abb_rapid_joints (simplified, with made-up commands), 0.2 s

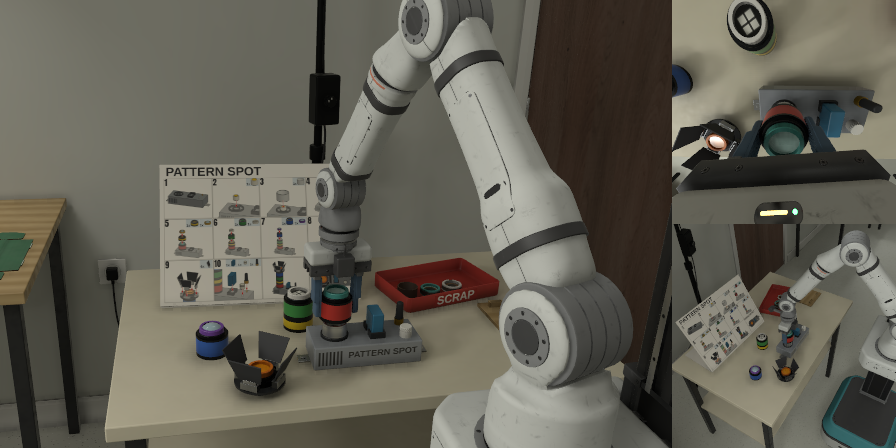R joints 73 34 112 0 33 -168, 208 -470 102, 0 0 -100, -100 -9 0, 58. Torso joints 531. Base. Camera 478 619 666, -22 -91 -34, -97 22 4
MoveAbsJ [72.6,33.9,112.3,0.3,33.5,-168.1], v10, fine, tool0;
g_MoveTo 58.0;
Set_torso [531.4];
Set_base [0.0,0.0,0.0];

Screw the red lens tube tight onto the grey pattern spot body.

MoveAbsJ [72.5,34.1,112.4,0.2,33.1,-168.0], v10, fine, tool0;
g_MoveTo 48.4;
